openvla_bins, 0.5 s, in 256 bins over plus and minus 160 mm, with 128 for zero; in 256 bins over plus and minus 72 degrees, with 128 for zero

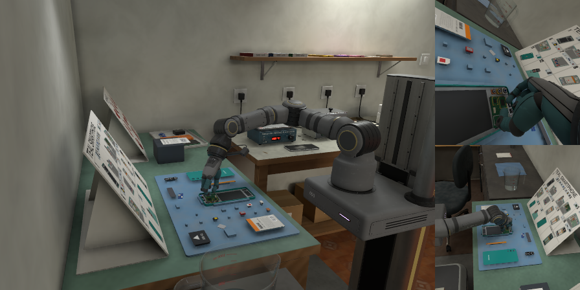R -20 152 965, -2 96 28, -51 23 -83, 5, tips 15 27 91, 15 52 92, 6 36 62. Base. Camera 452, 1 -95 -30

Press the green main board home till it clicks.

128 133 130 128 136 131 43 128 126 128 128 130 128 128 128 128 128 128 128
